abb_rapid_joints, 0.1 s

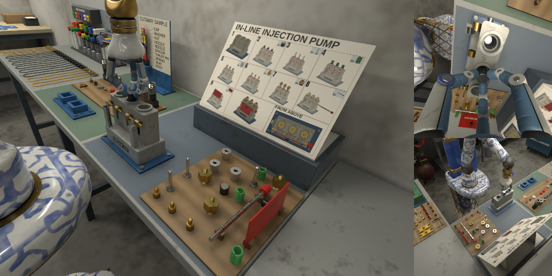R joints -30 8 -15 118 2 54 30, 412 103 991, 0 0 -100, 96 -27 0, 19, tips 0 -17 146, 15 8 146, -15 9 146. Torso joints 513. Base. Camera 110 -453 1237, 63 56 -54, 69 -72 7
MoveAbsJ [-29.8,8.0,-14.6,118.0,2.5,54.1,29.7], vmax, fine, tool0;
g_MoveTo 18.6;
Set_thumb [0.0,-17.5,145.7];
Set_index [14.8,8.3,145.8];
Set_middle [-15.1,8.8,145.7];
Set_torso [512.6];
Set_base [0.0,0.0,0.0];

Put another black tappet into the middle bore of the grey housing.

MoveAbsJ [-29.6,8.9,-14.5,118.8,2.8,52.4,29.4], vmax, fine, tool0;
g_MoveTo 3.8;
Set_thumb [0.0,-9.8,142.4];
Set_index [4.7,2.4,140.8];
Set_middle [-5.2,3.3,140.7];
Set_base [0.2,-0.1,0.0];
